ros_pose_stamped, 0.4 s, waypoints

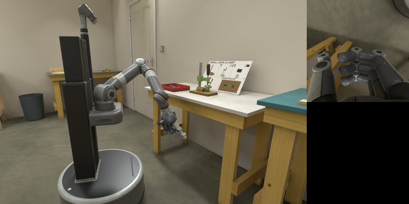R 499 -140 546, 31 -12 -94, -45 86 -25, 44, tips 0 -93 176, 30 -25 119, 0 -25 119, -30 -25 119. Base. Camera 180 -1113 1043, 17 95 -25, 98 -18 -1
pose: {position: {x: 0.4993, y: -0.1398, z: 0.5465}, orientation: {x: -0.250, y: 0.954, z: -0.097, w: 0.135}}
gripper: {position: 0.0444}
thumb: {thumb_x: 0.0000, thumb_y: -0.0930, thumb_z: 0.1760}
index: {index_x: 0.0303, index_y: -0.0252, index_z: 0.1190}
middle: {middle_x: 0.0000, middle_y: -0.0252, middle_z: 0.1192}
ring: {ring_x: -0.0303, ring_y: -0.0253, ring_z: 0.1193}
base: {forward: 0.0000, left: 0.0000, turn_left: 0.000}

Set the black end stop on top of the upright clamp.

pose: {position: {x: 0.4997, y: -0.1397, z: 0.4511}, orientation: {x: -0.250, y: 0.954, z: -0.097, w: 0.135}}
gripper: {position: 0.0445}
thumb: {thumb_x: 0.0000, thumb_y: -0.0923, thumb_z: 0.1758}
index: {index_x: 0.0303, index_y: -0.0252, index_z: 0.1188}
middle: {middle_x: 0.0000, middle_y: -0.0253, middle_z: 0.1198}
ring: {ring_x: -0.0303, ring_y: -0.0253, ring_z: 0.1191}
base: {forward: 0.0001, left: 0.0000, turn_left: 0.000}
